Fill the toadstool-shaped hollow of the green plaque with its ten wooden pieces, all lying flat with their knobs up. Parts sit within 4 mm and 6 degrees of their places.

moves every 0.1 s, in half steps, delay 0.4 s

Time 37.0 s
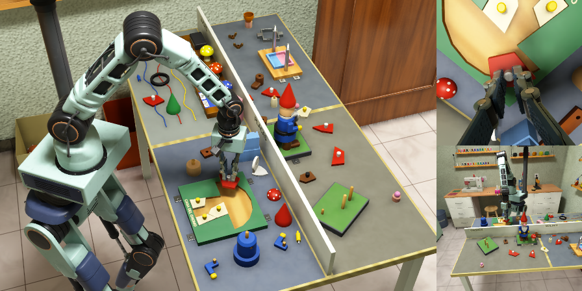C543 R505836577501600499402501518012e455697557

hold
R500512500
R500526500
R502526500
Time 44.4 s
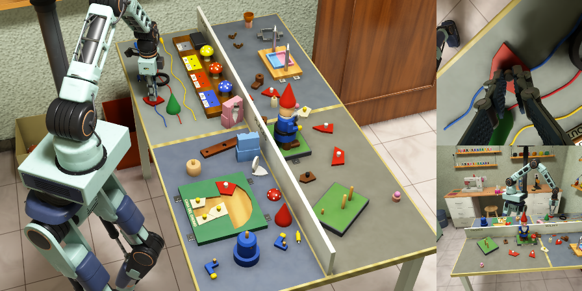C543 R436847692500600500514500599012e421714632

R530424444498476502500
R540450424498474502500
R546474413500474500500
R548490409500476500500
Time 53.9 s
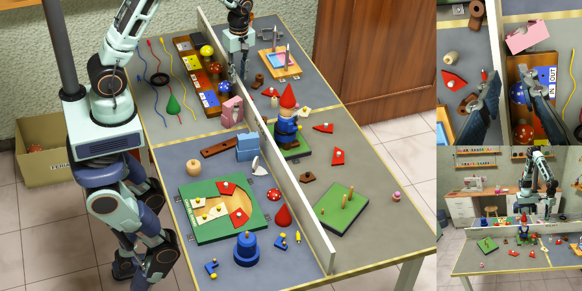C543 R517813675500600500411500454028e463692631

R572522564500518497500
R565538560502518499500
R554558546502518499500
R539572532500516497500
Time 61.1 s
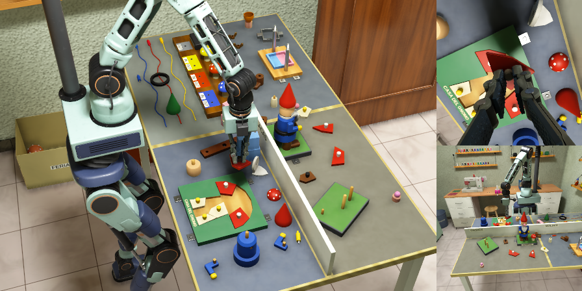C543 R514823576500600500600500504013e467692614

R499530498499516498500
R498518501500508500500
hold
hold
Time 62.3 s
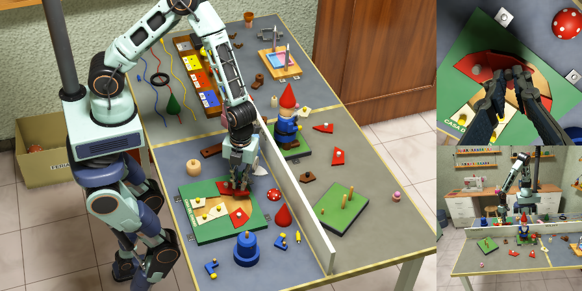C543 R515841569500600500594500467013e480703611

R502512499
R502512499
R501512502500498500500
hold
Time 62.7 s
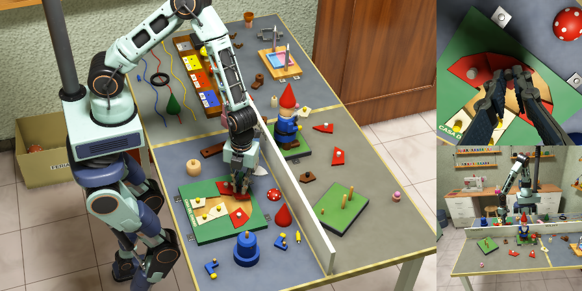C543 R515845569500600500594500467013e481705610

hold
R500502500500500500510
R500502500500500500508
hold
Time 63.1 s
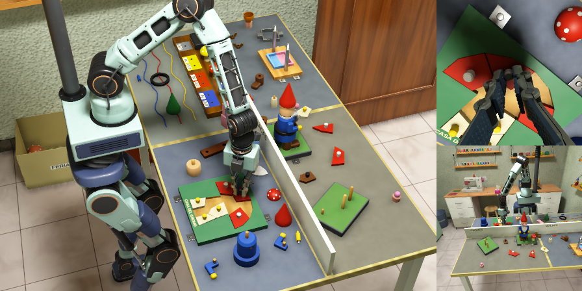C543 R515847569500600500595500468013e483706609

hold
hold
hold
R500478500
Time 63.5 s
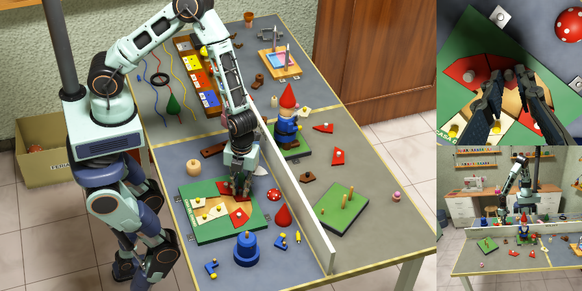C543 R515847569500600500595500468021e483706609

R501452502500500500507
R507428505
R515416505
R532414512
R548422519
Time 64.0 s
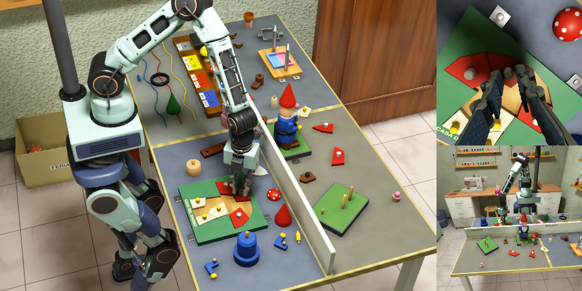C543 R515842569500600500595500468024e480703611

R569436524
R580456528
R589474531
R596486533
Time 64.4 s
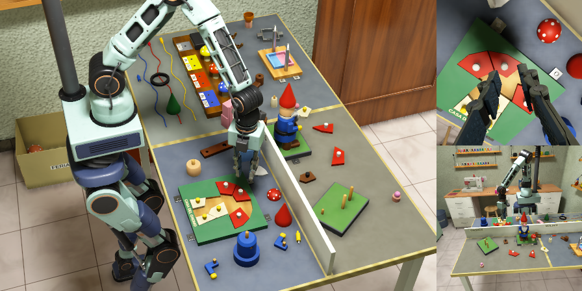C543 R522823572501600500595500468028e472696617

R594498535
R594506535
R593518533
R589530531
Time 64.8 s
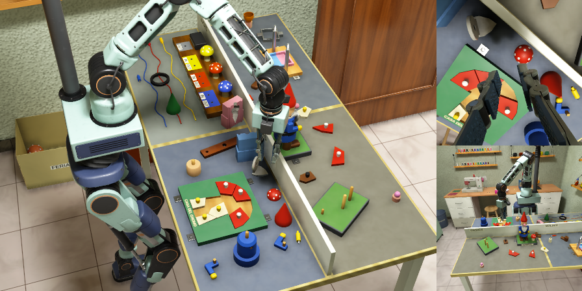C543 R541816579499600500595500468028e478702621

R576548529
R562560523
R542564514
R522558507
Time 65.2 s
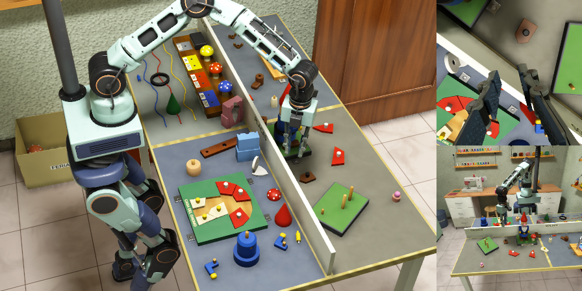C543 R561820587499600500595501468028e489715622

R510544502
R503532500
R502516499
R500506500
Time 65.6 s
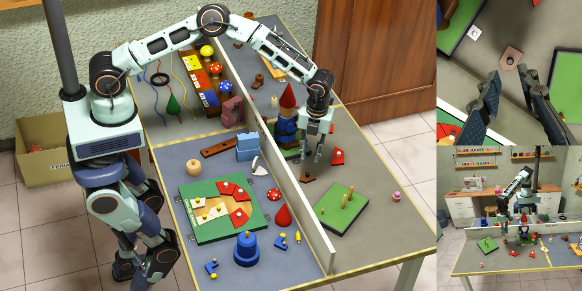C543 R571832590499600500595501468028e496726621

hold
hold
R495516497
R492534494
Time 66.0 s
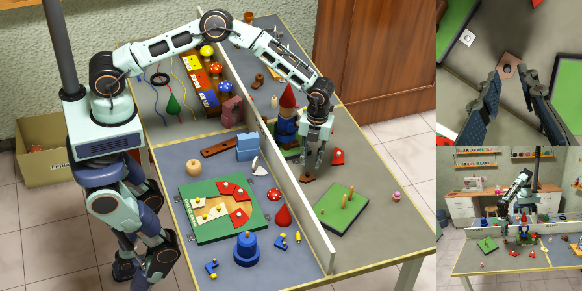C543 R572837591500600500595500468028e498731621

R495544494
R497540497
R500530500
R498522501
R501512502
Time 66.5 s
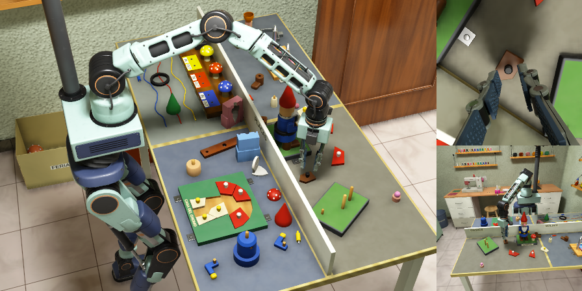C543 R571842590500600500595500468028e499733620

hold
hold
hold
R500500500500500500472
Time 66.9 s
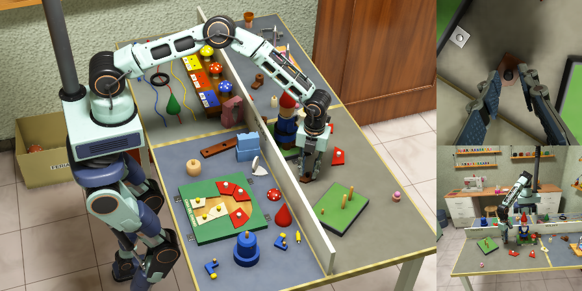C543 R570849590500600500595500468028e500736620

hold
hold
hold
hold
hold
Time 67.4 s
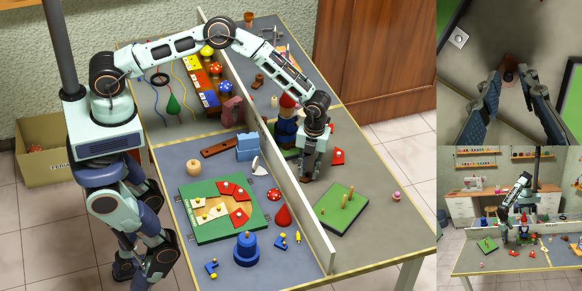C543 R570849590500600500595500468021e500736620

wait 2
R500474500
R499446498500498500500
R496426498500482500500
R489422496498462501500
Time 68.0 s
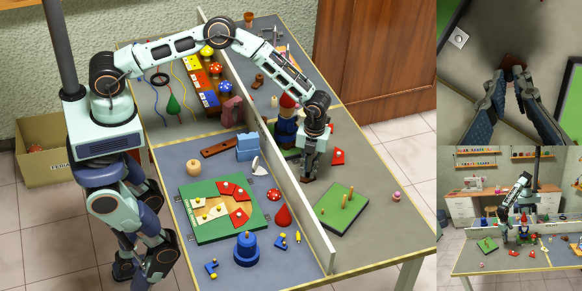C543 R570849590500600500595500468012e500736620

R481422493498450501500
R470424489501444502500e468442494
R459436483501444502500
R452444478501444502500
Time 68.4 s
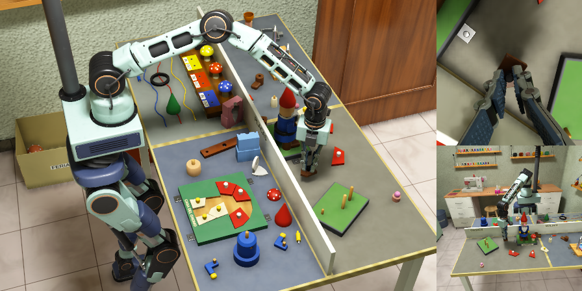C543 R570837589501600500597499478012e496726620

R442452473500444503500
R435462472500444503500
R432472471501444502500
R430478471501442502500
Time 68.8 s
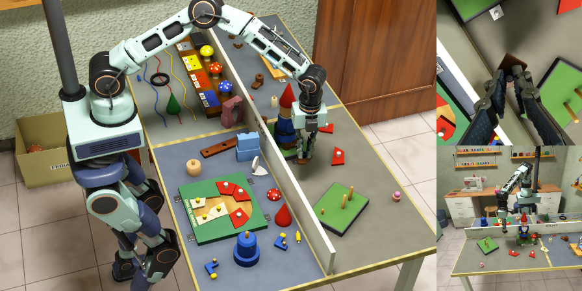C543 R562821586501600500598499520012e487712618

R426486469500442503500
R426490469500444503500
R427494468500444500500
R427498468500442500500
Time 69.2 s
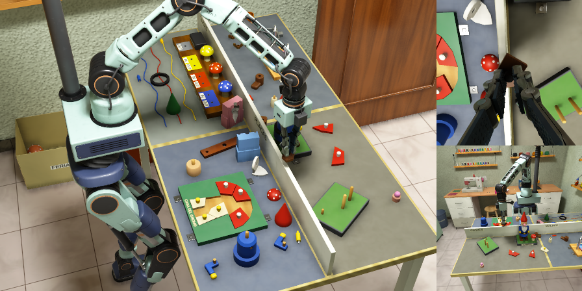C543 R548813580501600500580499559012e476700613

R426500469500444503500
R426500469500444503500
R426502469501442502500
R428506470501444502500
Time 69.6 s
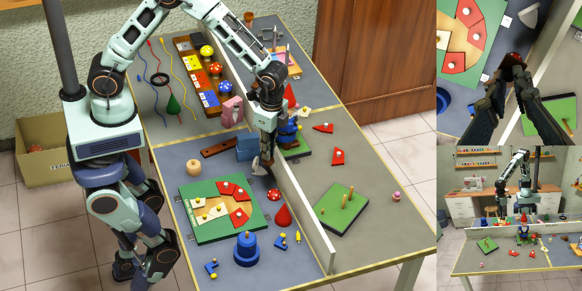C543 R532811573501600500547500588012e465691607

R428510470500444503500
R428516470498444501500
R428522470500442500500
R432528471501442502500
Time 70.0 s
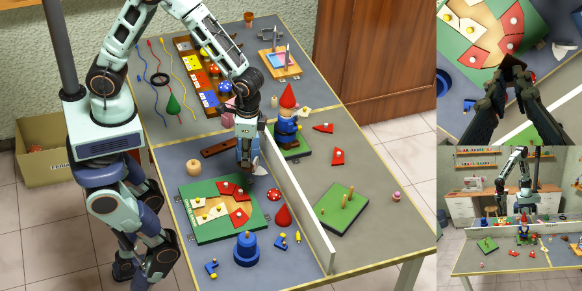C543 R515812566501600500506500600012e456686602

R437538473501442502500
R442546476500444500500
R452556481500444500500
R464560486498448501500
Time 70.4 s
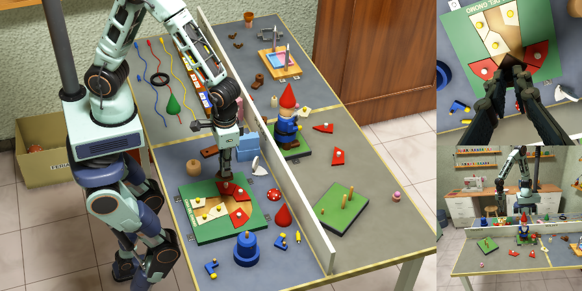C543 R499816559500600500463500593012e449684597

R478560490498452501500
R488554495500460500500
R495542497500472500500
R497530500500482500500
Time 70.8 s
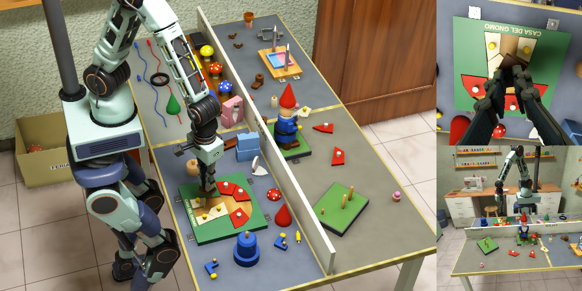C543 R488827554500600500428500569012e450687589

R500516500
hold
hold
hold
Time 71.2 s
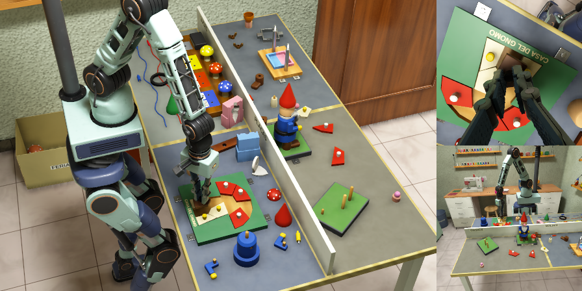C543 R485838553500600500412500547012e455691582

hold
R500512500
R499526498
R500526497
R500520500
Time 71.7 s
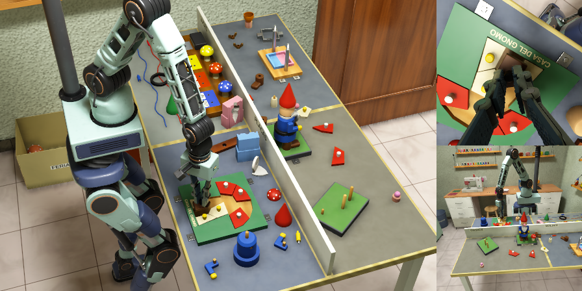C543 R485839553500600500411500546012e455691581

R500514500
R500514500
R500512500
R500510500
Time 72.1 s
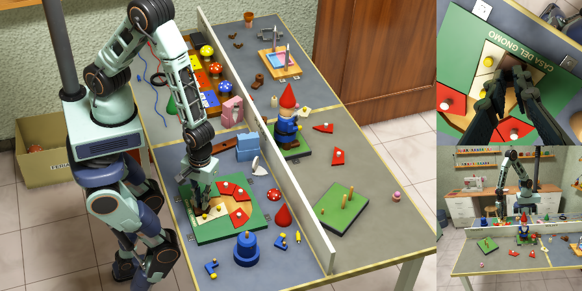C543 R485844553500600500411500546012e458694579

R500506500
hold
hold
R500504500500500500510
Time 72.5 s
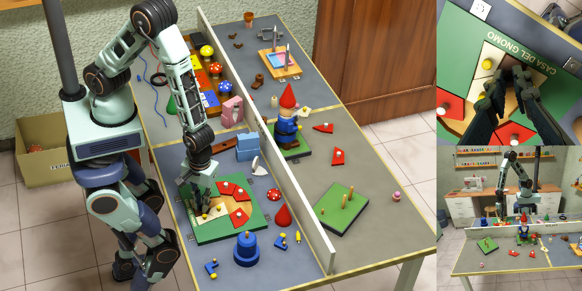C543 R485847553500600500411500546013e460696577

R500504500500500500508
hold
R500500500
hold
hold
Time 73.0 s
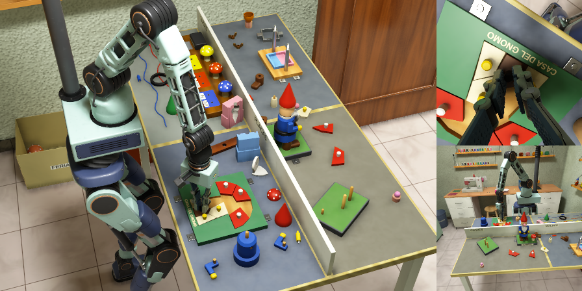C543 R485847553500600500411500546019e460696577

hold
R500476500
R501450502500500500507
R510426505502504499500
R522414510502508499500
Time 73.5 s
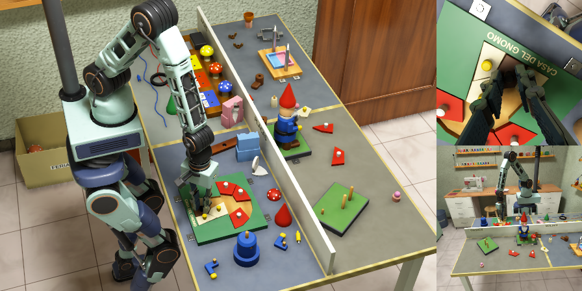C543 R485847553500600500411500546021e460696577

R543416521503510497500
R559428531503510497500
R575444538503510497500
R585460543503510497500
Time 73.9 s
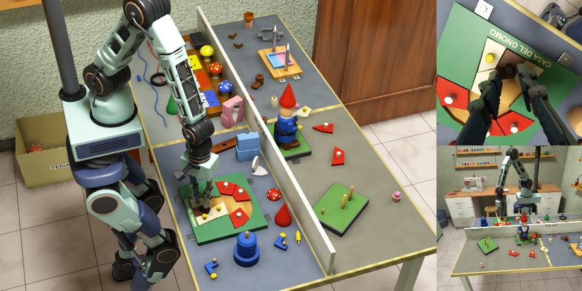C543 R486834554501600500412501548028e451688585

R590472546503510497500
R592482547502510496500
R592492547502512496500e544516517
R595496547505512496500e549520516
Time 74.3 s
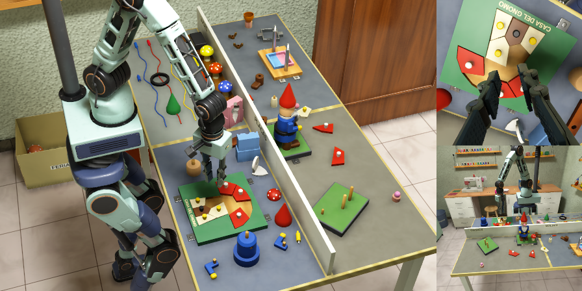C543 R500820561503600502416502554028e449685593

R595500547505510496500
R592500547502510496500
R593500549502510496500
R593500549503510495500
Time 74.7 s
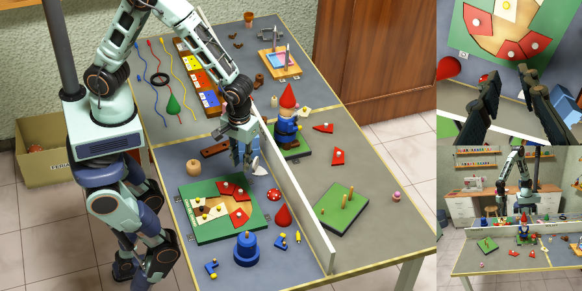C543 R520816571505600503421502561028e459688597

R590502546503512495500
R593500546503512495500
R593502549505510496500
R593502549505510496500
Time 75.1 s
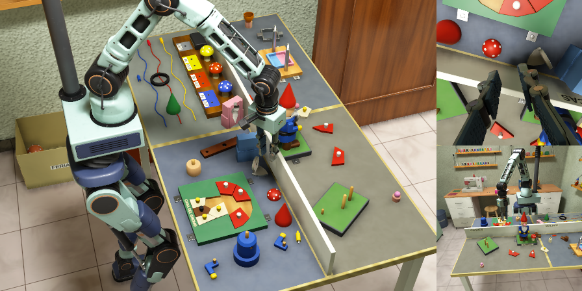C543 R541816582507600505426502567028e470695600

R593506546502510496500
R593512546502510496500
R592520547505510496500
R588528546505512496500
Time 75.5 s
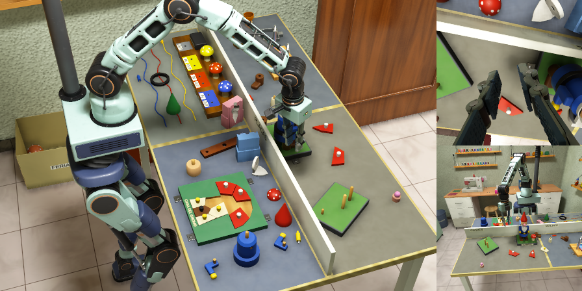C543 R562816593510599507432502574028e481705604

R581542541503510495500
R571554536503510495500
R552558526503508495500
R532556515503506495500
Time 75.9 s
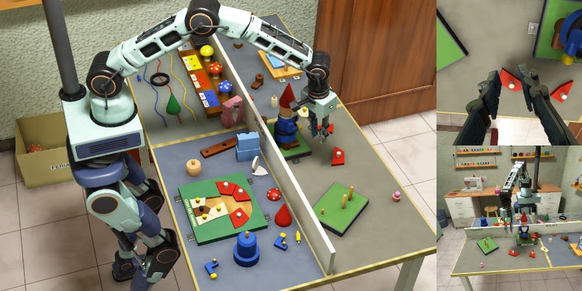C543 R582819604512599509438501579028e494721608

R515548505502506496500
R508534501
R503518500502502499500
hold
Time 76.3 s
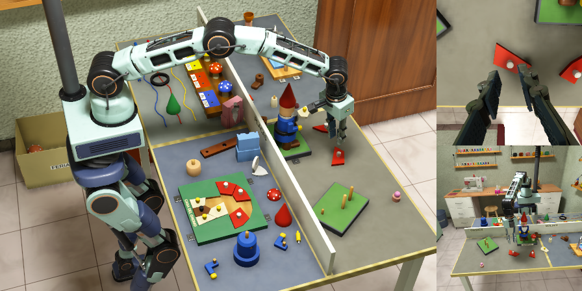C543 R595831611514598510444500583028e501738610

hold
hold
hold
hold
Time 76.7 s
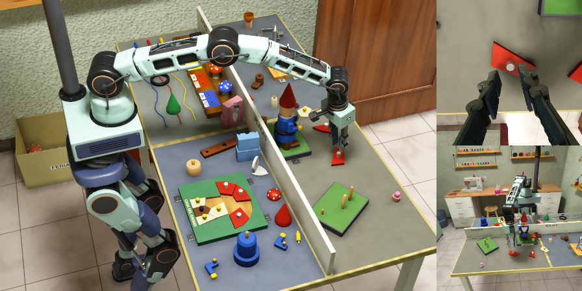C543 R596838611516598510446500584028e502741610

hold
R500500497
hold
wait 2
R502516506
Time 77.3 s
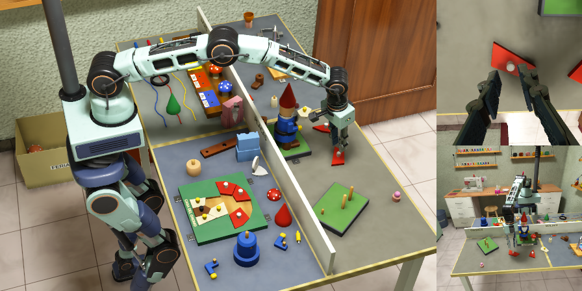C543 R596837611516598510446500584028e502741609

R506534510
R508542512
R507540508
R505532503
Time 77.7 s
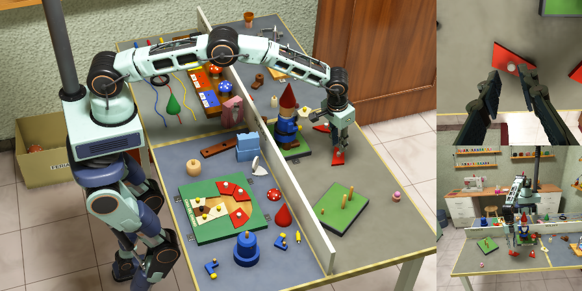C543 R597838611516598510446500584028e502742609

R505522503
R501512502
hold
R500500500
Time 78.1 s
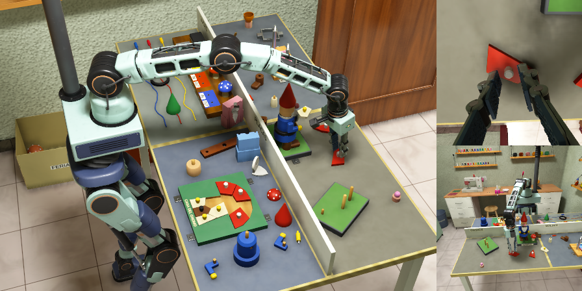C543 R598847613516598510446500584028e504749610

hold
R500500500500500500472
hold
hold
hold
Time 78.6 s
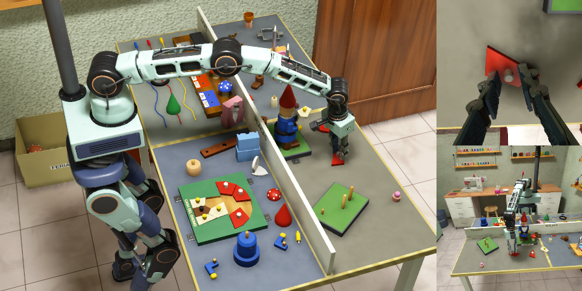C543 R599848613516598510446500584028e504751610

hold
hold
hold
hold
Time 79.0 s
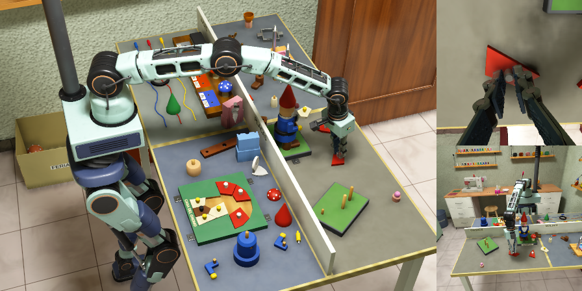C543 R598848613516598510446500584013e504751610

R499476498
R497448497
R492422494500496500500
R485410489498492501500
R476406479498488501500
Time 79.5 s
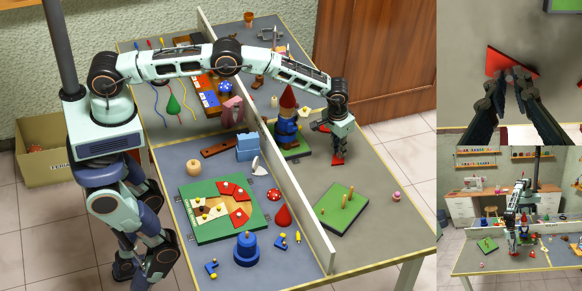C543 R598847613516598510446500584012e504749610

R464410468501488502500
R448428453501488502500
R436452442500486503500
R428476433500486503500
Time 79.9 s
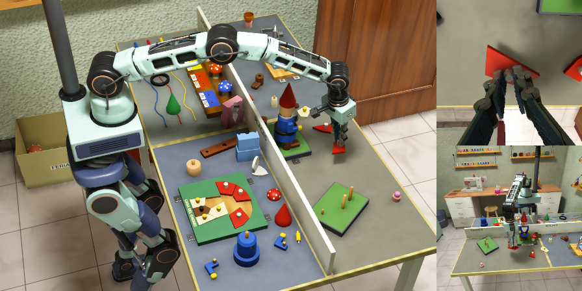C543 R595828610516598510442501581012e500735609

R424492431500488503500e457442469
R418500434501488502500e455446470
R415500436501488502500
R415500439500488503500
